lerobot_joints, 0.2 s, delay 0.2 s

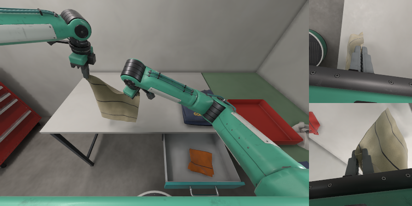R joints 70 4 -64 100 41 -105 16, 594 98 1084, 50 11 -86, -77 52 -38, 8. L joints 129 44 -121 99 101 -92 -42, 604 321 1183, 9 29 -95, 100 0 10, 2. Torso joints 675. Base. Head 0 45. Camera 137 2 1468, 70 0 -71, 0 -100 0
{"right_j1.pos": 69.9, "right_j2.pos": 3.8, "right_j3.pos": -63.9, "right_j4.pos": 99.9, "right_j5.pos": 41.3, "right_j6.pos": -105.2, "right_j7.pos": 15.5, "right_grip.pos": 8, "left_j1.pos": 128.8, "left_j2.pos": 43.7, "left_j3.pos": -121.3, "left_j4.pos": 99.1, "left_j5.pos": 100.7, "left_j6.pos": -92.1, "left_j7.pos": -42.4, "left_grip.pos": 2, "t1.pos": 675.0, "forward.pos": 0.0, "left.pos": 0.0, "turn_left.pos": 0.0, "pan.pos": 0.1, "tilt.pos": 45.0}

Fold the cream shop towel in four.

{"right_j1.pos": 78.5, "right_j2.pos": 5.6, "right_j3.pos": -67.7, "right_j4.pos": 96.1, "right_j5.pos": 59.3, "right_j6.pos": -103.8, "right_j7.pos": 6.3, "right_grip.pos": 4, "left_j1.pos": 128.2, "left_j2.pos": 51.2, "left_j3.pos": -120.9, "left_j4.pos": 103.8, "left_j5.pos": 100.5, "left_j6.pos": -87.3, "left_j7.pos": -43.2, "left_grip.pos": 0, "t1.pos": 675.2, "forward.pos": -0.1, "left.pos": 0.0, "turn_left.pos": 0.0, "pan.pos": 0.1, "tilt.pos": 45.0}
